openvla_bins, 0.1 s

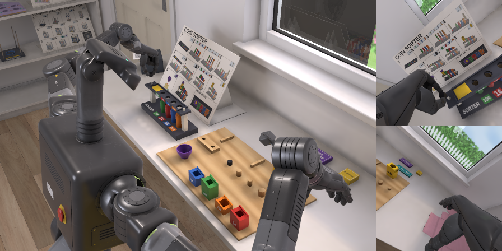R 289 180 1005, 3 84 55, 85 -31 43, 96, tips 15 -12 123, 21 106 124, 4 106 125, -13 107 122, -28 104 102. L -155 -221 1835, 3 84 55, -85 31 -42, 5, tips 15 -32 124, 16 -60 125, 7 -45 63, -10 -42 56, -22 -42 51. Base. Camera 985, -3 -83 -55

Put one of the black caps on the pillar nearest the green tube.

128 128 128 128 128 128 255 128 128 128 128 128 128 128 128 128 128 128 128 128 128 128 127 128 128 128 128 128 0 128 128 128 128 128 128 128 128 128 128 128 128 128 128 128 128 128 128
